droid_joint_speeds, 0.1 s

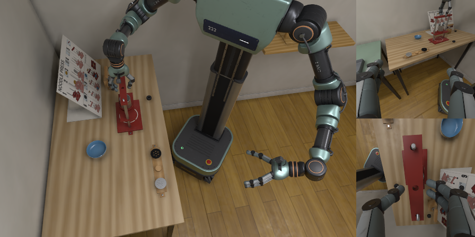R joints -9 48 118 48 -99 70, 374 -386 261, 1 0 -100, 65 -76 1, 44, tips 0 -31 146, 12 30 147, -12 30 146. L joints -6 43 82 111 -73 -13, 445 301 255, 29 -86 -41, -96 -27 -11, 126, tips 0 75 145, 12 -74 147, -12 -74 147. Torso joints 927. Base. Camera 912 181 1152, -49 -23 -84, -49 87 5

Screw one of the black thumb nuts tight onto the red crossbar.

[-0.02, 0.89, -0.14, 0.98, 0.14, 0.33, 0.65, 0.000, 0.000, 0.000, 0.000, 0.000, 0.000, 0.000, 0.000, 0.000, 0.00, 0.00, 0.01, -0.01, 0.01, 0.01, 0.00, 0.000, 0.000, 0.000, 0.000, 0.000, 0.000, 0.000, 0.000, 0.000, 0.000, 0.000, 0.000, 0.00]
